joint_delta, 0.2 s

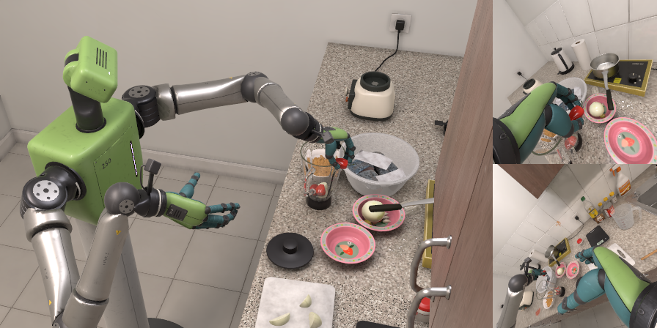R joints 66 42 -17 122 77 -85 112, 485 -118 439, 11 95 -29, 92 -21 -32, 96, tips 15 -12 123, 21 106 124, 4 106 125, -13 107 122, -28 104 102. L joints 92 41 -75 90 42 -107 102, 660 299 266, 27 2 -96, -45 -88 -14, 23, tips 15 -28 124, 24 -66 125, 5 -67 125, -10 -43 56, -22 -41 51. Camera 998 -985 1388, -34 68 -65, 90 43 -2

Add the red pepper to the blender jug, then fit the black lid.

L511563500546540537413485t503476491i498514495m500514494r500501500l500500500
